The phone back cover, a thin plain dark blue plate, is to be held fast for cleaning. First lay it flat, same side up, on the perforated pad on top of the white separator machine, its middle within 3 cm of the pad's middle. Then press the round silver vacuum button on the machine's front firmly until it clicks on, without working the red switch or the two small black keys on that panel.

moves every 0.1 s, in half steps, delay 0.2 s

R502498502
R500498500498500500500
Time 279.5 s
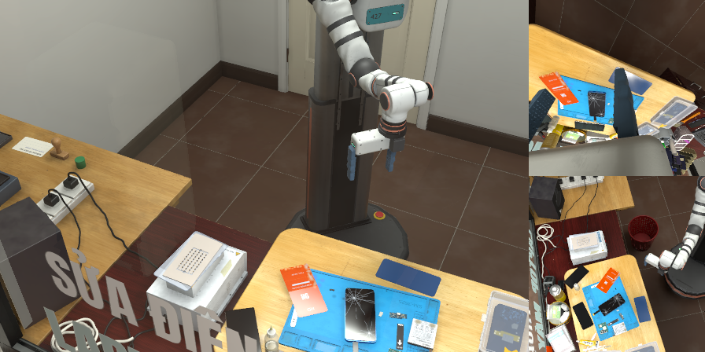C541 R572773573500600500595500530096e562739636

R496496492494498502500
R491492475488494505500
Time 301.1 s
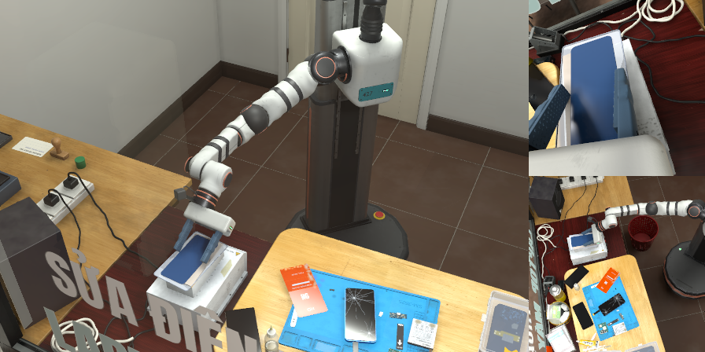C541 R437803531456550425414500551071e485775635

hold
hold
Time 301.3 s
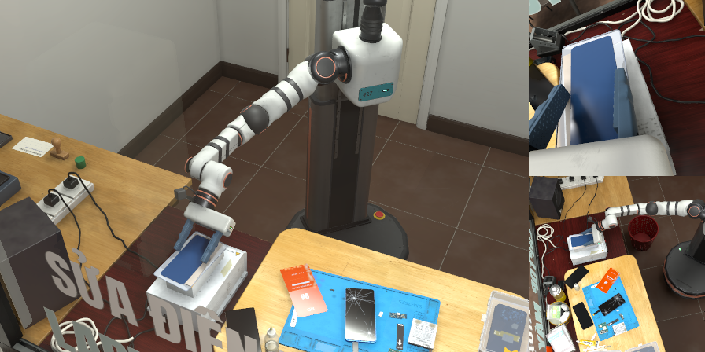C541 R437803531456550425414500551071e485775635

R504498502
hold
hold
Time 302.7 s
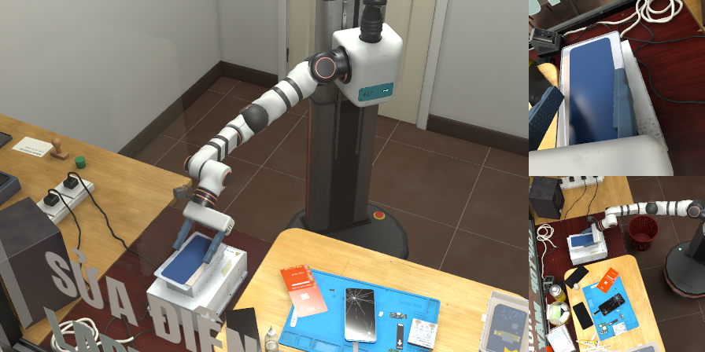C541 R437803532456550425414500551081e485775635

R504480502e502482498
R504468504e502470498
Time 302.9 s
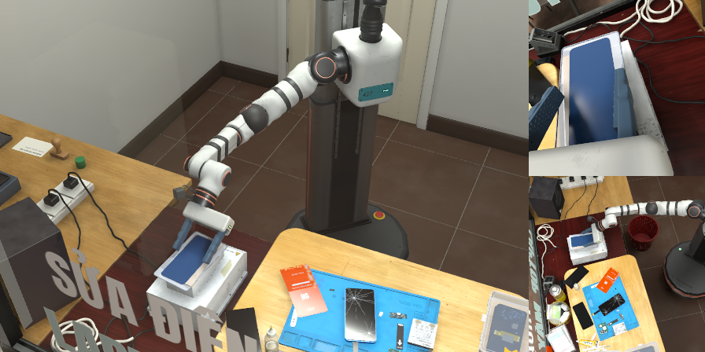C541 R437803531456550425414500551081e485775635

R502456504e500460498
R502446504e500456498
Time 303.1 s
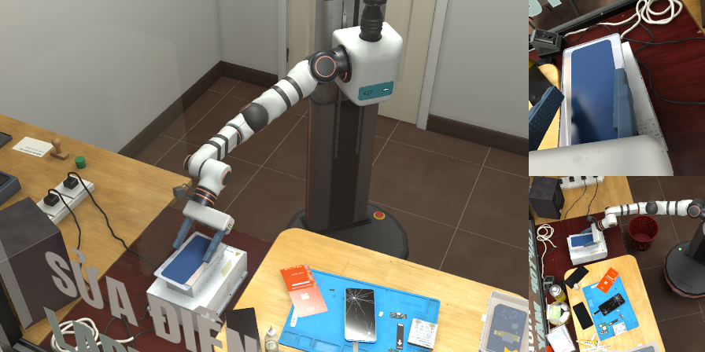C541 R437801531456550425414500551081e485773635

R504448502e500456498
R504454502e500458498
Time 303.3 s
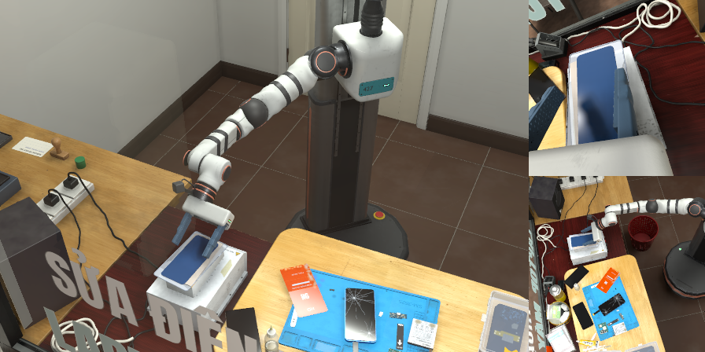C541 R437796531456550425414500551081e485769635

R502458502e502460498
R502460504e502462498
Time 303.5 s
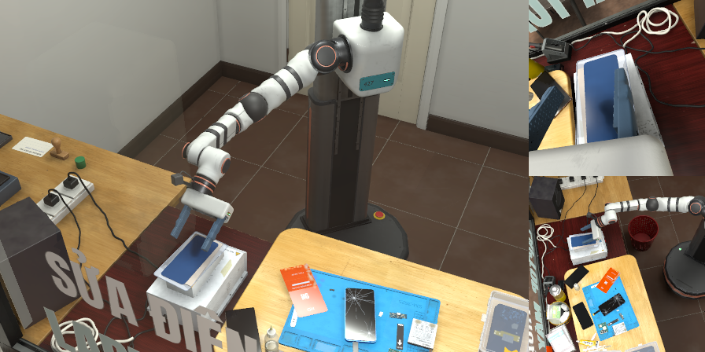C541 R437789531456550425414500551081e485761635

R504460504e500462498
R504458502e502460498
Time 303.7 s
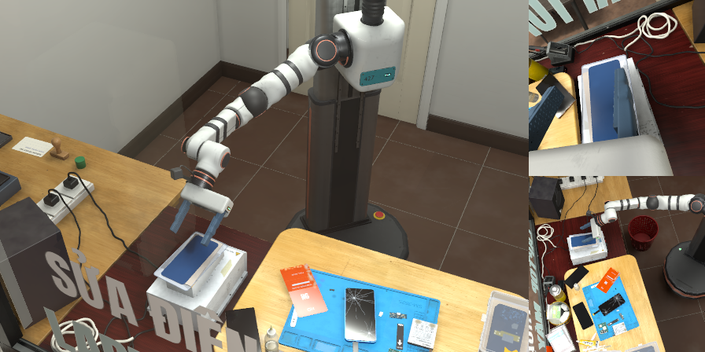C541 R437786531456550425414500551081e485759635

R504458502e502460498
R504460502e502460498
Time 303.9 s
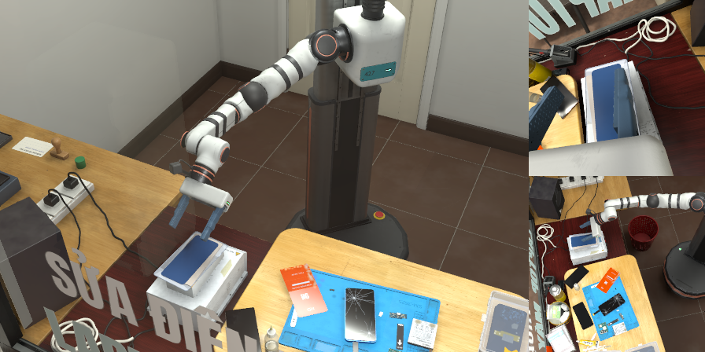C541 R437782532456550425414500551081e484755635

R502458504e502460498
R502458504e502460498
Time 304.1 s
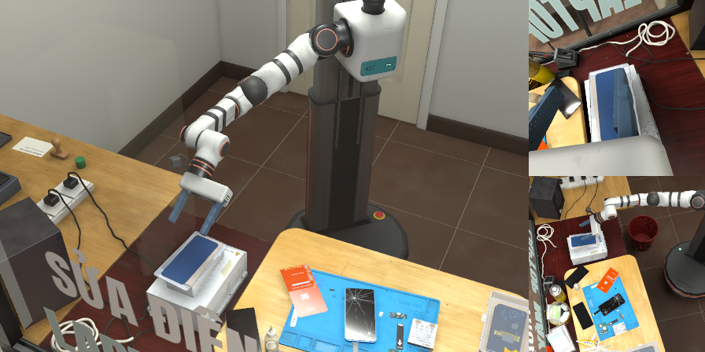C541 R437777531456550425414500551081e485750635

R504460502e502460498
R504460502e502460498
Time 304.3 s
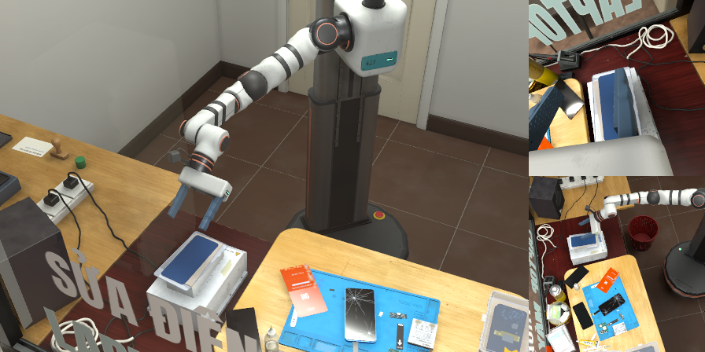C541 R437773531456550425414500551081e485746635

R504462502e502462498
R502474504e502468498
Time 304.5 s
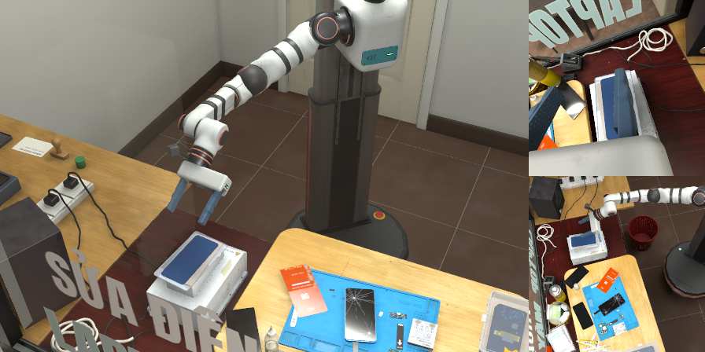C541 R437768531456550425414500551081e485741635

R502488504
hold
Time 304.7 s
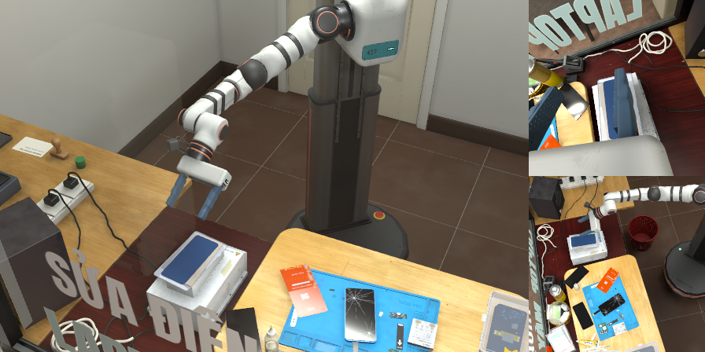C541 R437764531456550425414500551081e485735635

hold
hold
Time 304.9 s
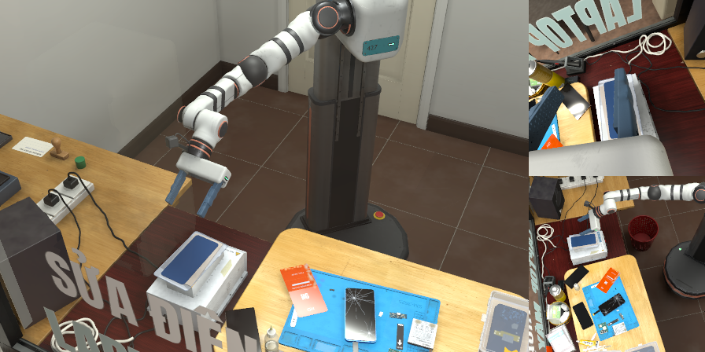C541 R437763532456550425414500551081e485735635

hold
R505502510500500500460
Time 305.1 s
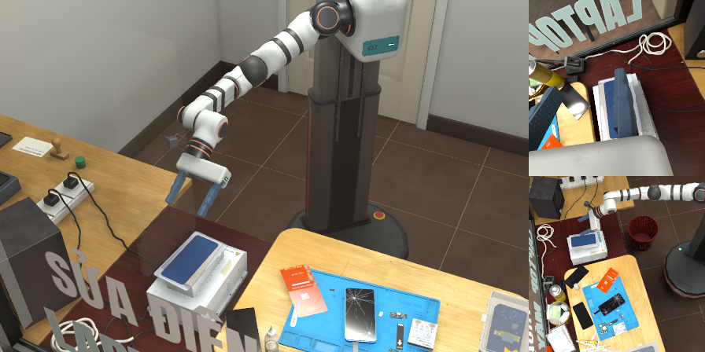C541 R437763531456550425414500551081e485735635

R511512521502500500460
R516524533504506496460
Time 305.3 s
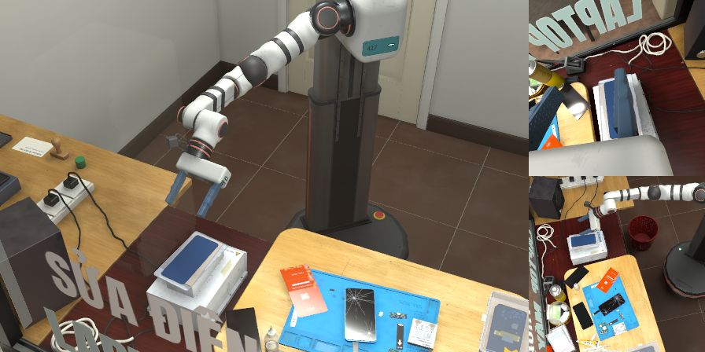C541 R437763532456550425414500551081e485735635

R521536545508510492460
R527548560515516489460
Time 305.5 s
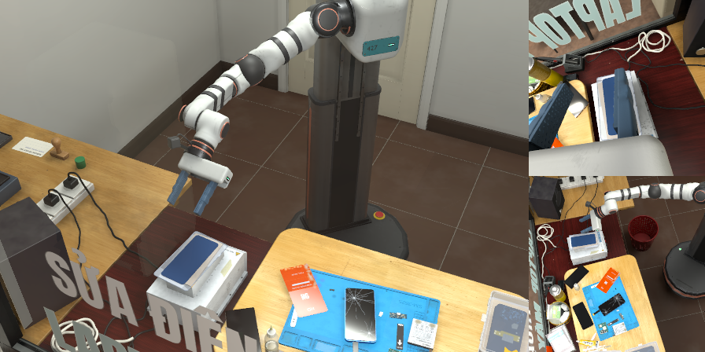C541 R438765534456551426414500551053e483735638

R530558570519522485500
R532562574521524483500
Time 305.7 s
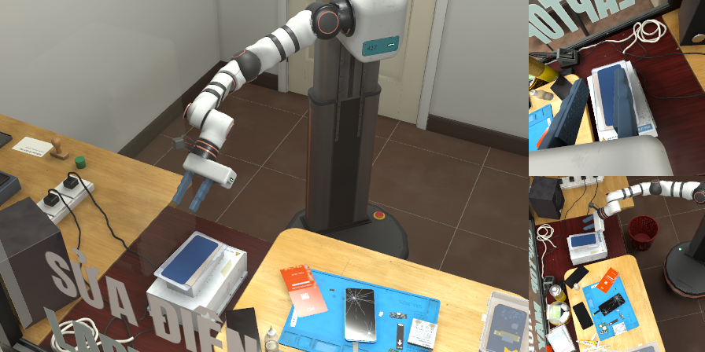C541 R440770539454555430417501555038e480734642

R532564574521524483500
R532566574519520485500
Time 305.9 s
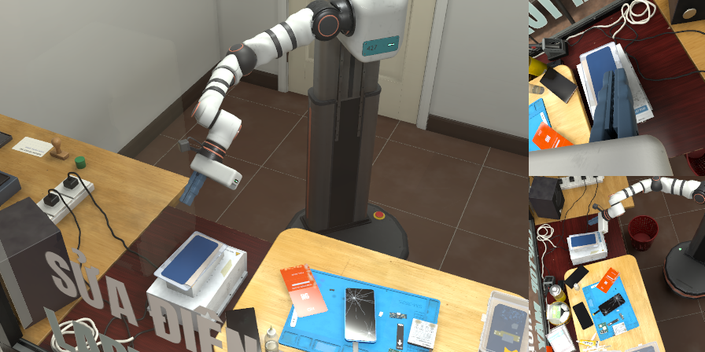C541 R443777547452562438422501562000e477732645

R532570574517516487500
R528578566
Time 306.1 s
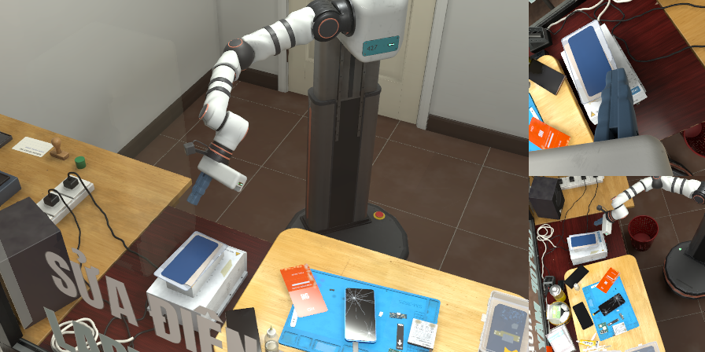C541 R447784555451569447427501569000e476729647

R525584554504504496500
R520590543
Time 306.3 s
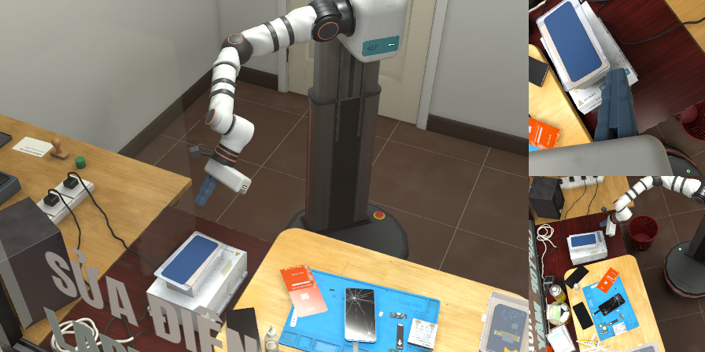C541 R450792562451573453431500572000e475725648

R514592531
R509588519
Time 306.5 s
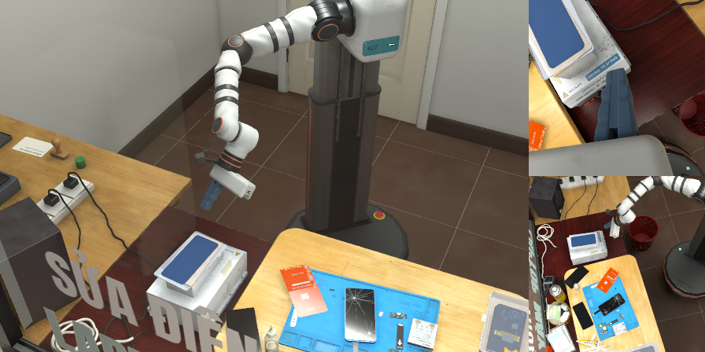C541 R452802567451574454431500573000e475727650

R508582508
R506570504
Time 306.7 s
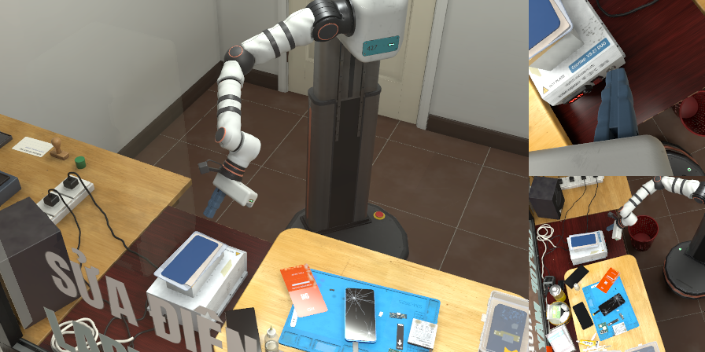C541 R453815570451574454432500573000e477741654

R504554502
R504536502
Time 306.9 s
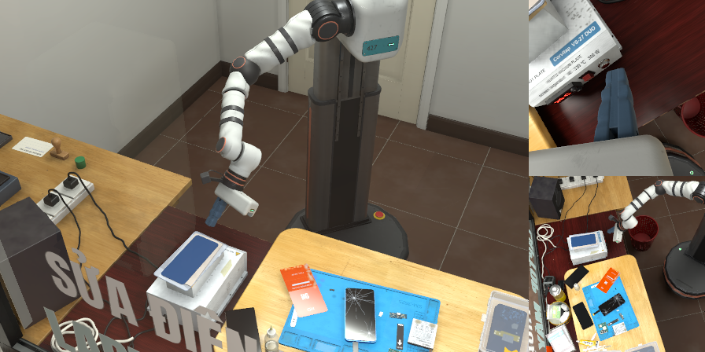C541 R454821571451575455432500573000e479746654

R504522502
R502510502
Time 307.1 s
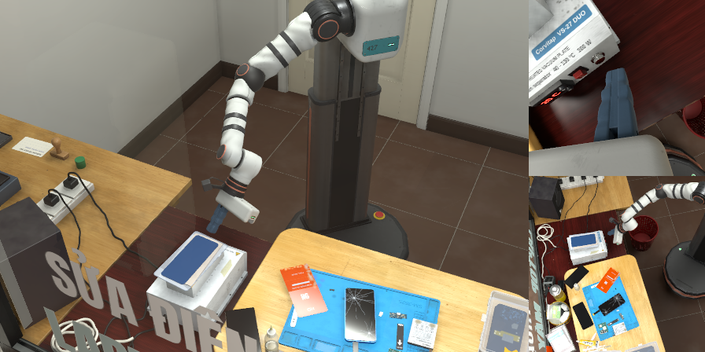C541 R454827571451575455432500573000e483751654

hold
hold
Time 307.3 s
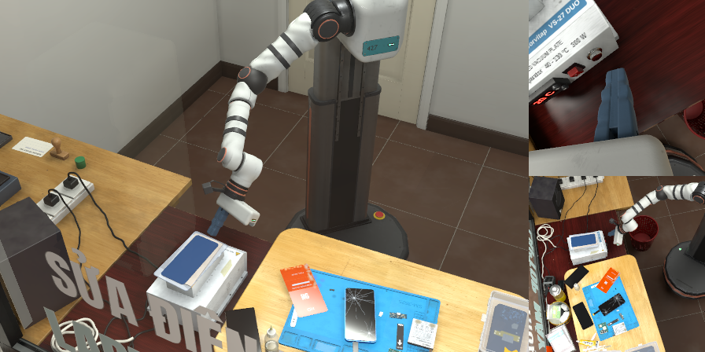C541 R454829571451574454432500573000e484753653

hold
hold
R500498500
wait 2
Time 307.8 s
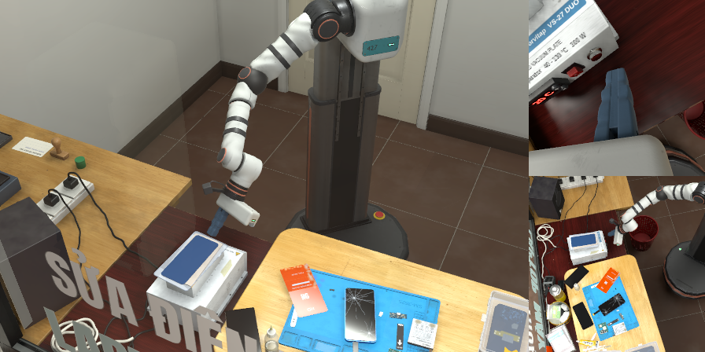C541 R454829571451574454431500573000e485753653

hold
R498498494
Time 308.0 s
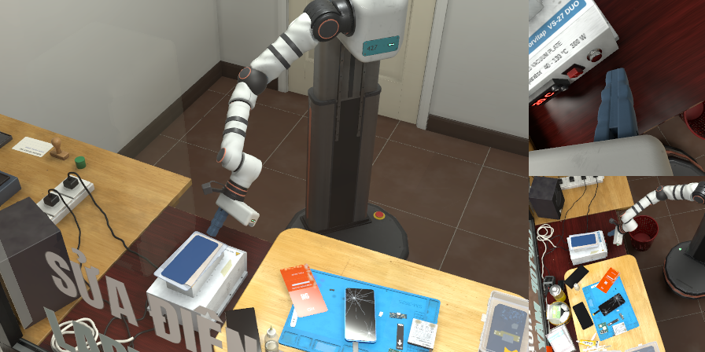C541 R454829571451574454432500573000e485754653

R497498488
R499500486498502500500
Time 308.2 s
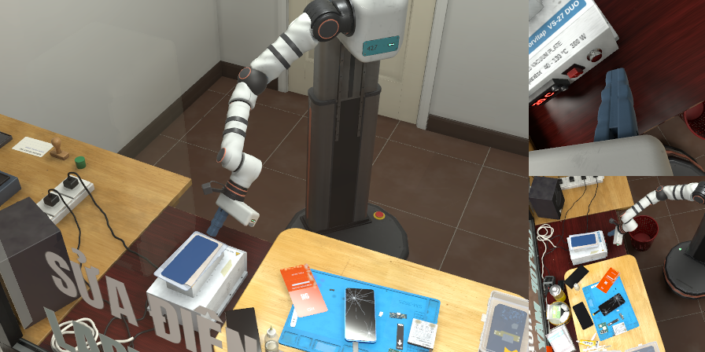C541 R454829571451574454431500573000e485754653

R499500486
R497498488
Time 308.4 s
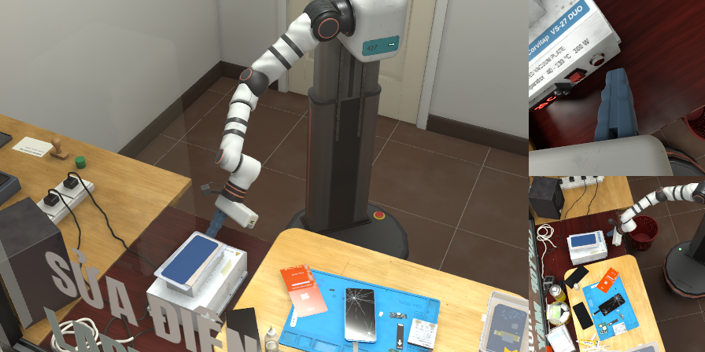C541 R453829569451574454432500573000e486754652

R499498490
R498498492
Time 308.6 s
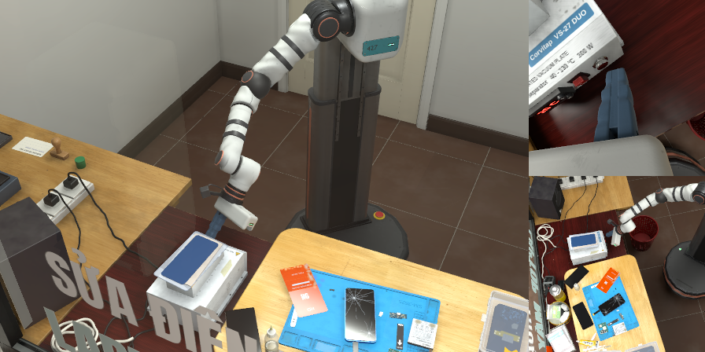C541 R452829567451574454432500574000e487755650

R498498494
R498496494
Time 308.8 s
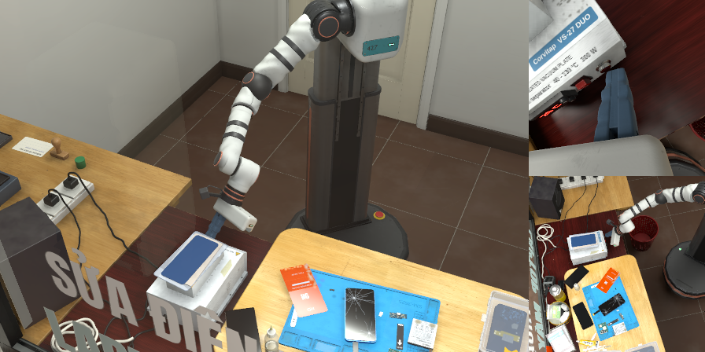C541 R452830566451574454432500573000e488755649

R498496496
R500498496
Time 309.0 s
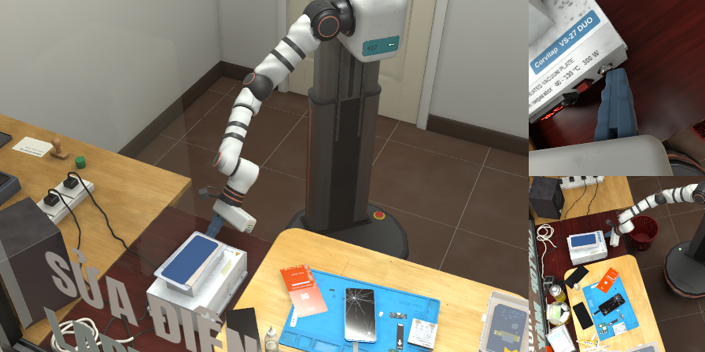C541 R452829565451574454432500573000e489756648

R500498496
hold
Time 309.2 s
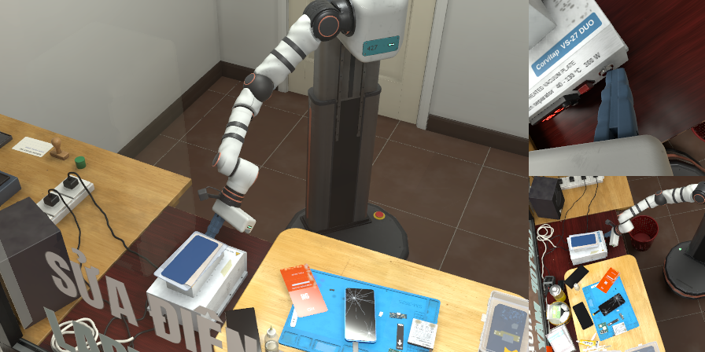C541 R451829565451574454432500574000e489756648

hold
R504498504
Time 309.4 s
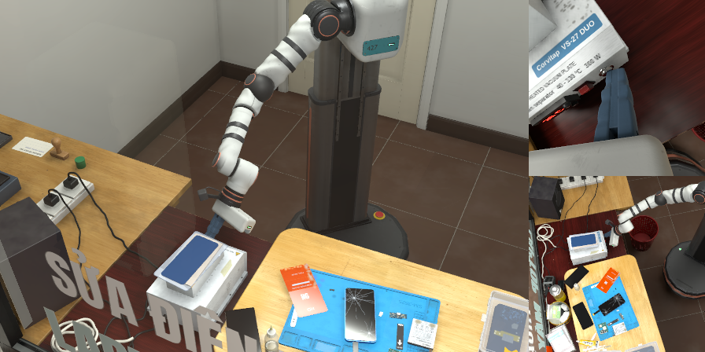C541 R451829565451574454432500574000e489756647

R507496514
R514492527
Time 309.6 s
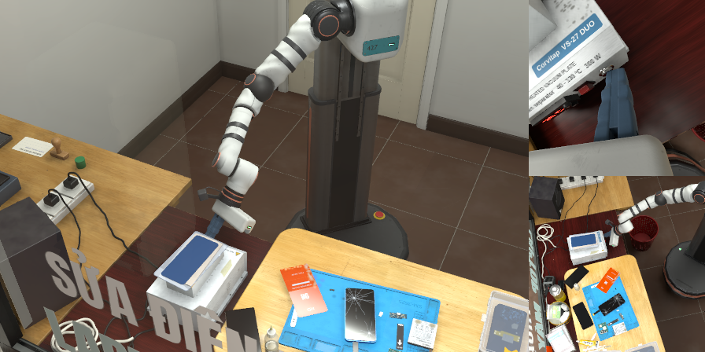C541 R451829565451574454432500574000e489756647

R520486539500500500540
R525476552500500500540
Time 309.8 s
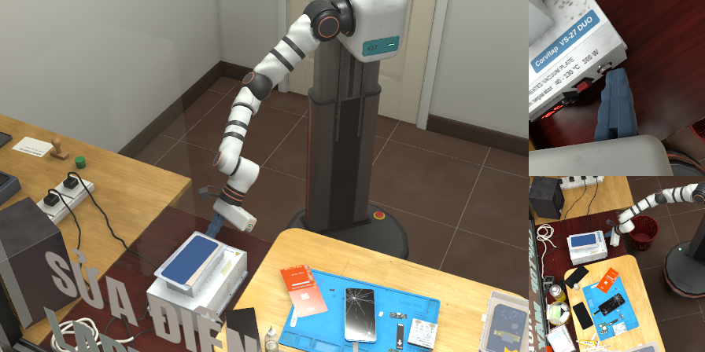C541 R453829567451574454432501573000e486754651

R527468556500500500540
R525466550502500500540
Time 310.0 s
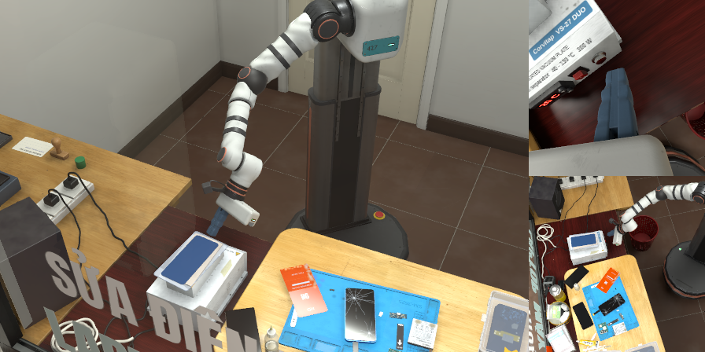C541 R455827571451574454432501573000e484753653

R522470539502502500540
R514478527502502500537
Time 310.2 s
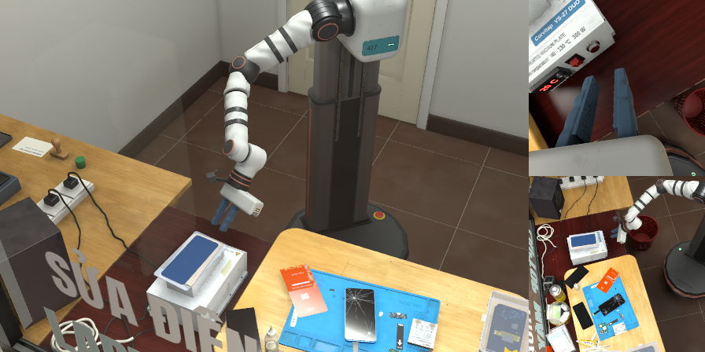C541 R457823577451574453431501573040e479746657

R509486517
R505494510
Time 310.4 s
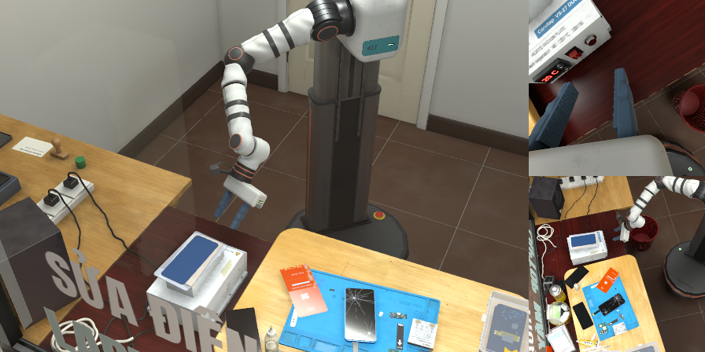C541 R459820581451574453432501573071e476739657

hold
hold
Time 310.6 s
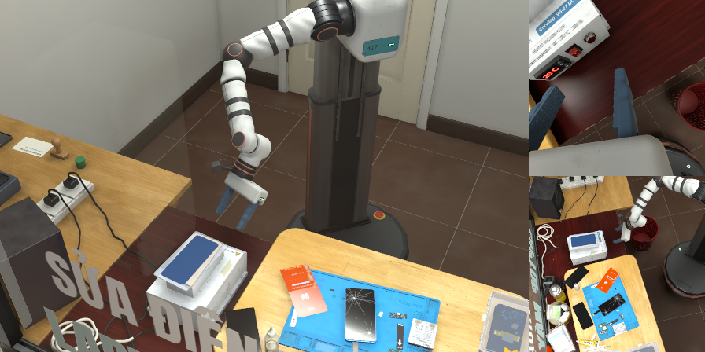C541 R460819582451574454432501573080e474735656

hold
hold
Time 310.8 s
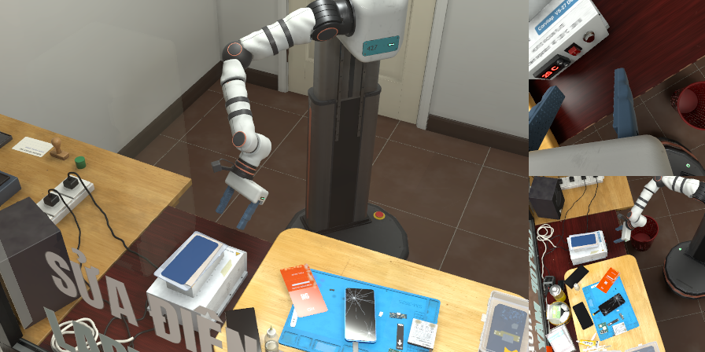C541 R460819582451574454432500573080e474734656

hold
hold
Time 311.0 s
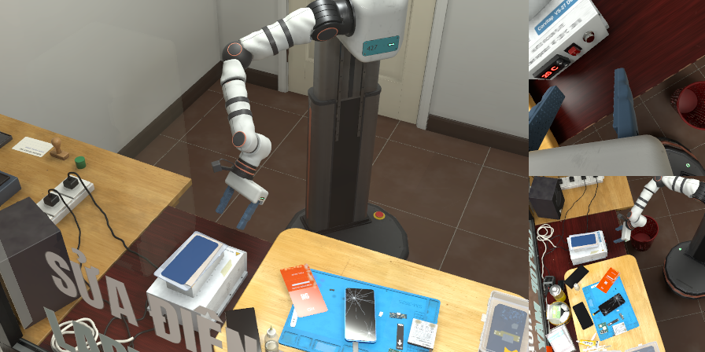C541 R460819582451574454432500573080e474734656

hold
hold
